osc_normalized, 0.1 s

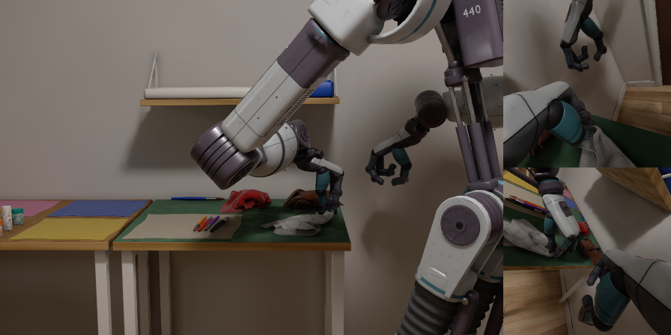R 383 -351 850, 1 0 -100, 100 4 1, 11, tips 24 35 133, 26 81 136, 9 54 93. L 485 -212 793, -1 -10 -100, 4 99 -10, 0, tips 21 -45 154, 30 -64 155, 6 -62 153. Base. Camera -784 1398 1202, 69 -71 -14, -72 -70 -1

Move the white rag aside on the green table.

[0.000, 0.000, 0.000, 0.000, 0.000, 0.000, 0.81, 0.000, 0.000, 0.000, 0.000, 0.000, 0.000, 0.000, 0.000, 0.000, 0.000, 0.000, 0.000, 0.000, 0.000, 0.000, 1.00, -0.002, 0.052, 0.016, 0.001, -0.056, 0.019, 0.001, -0.041, 0.009, 0.000, 0.000, 0.000]
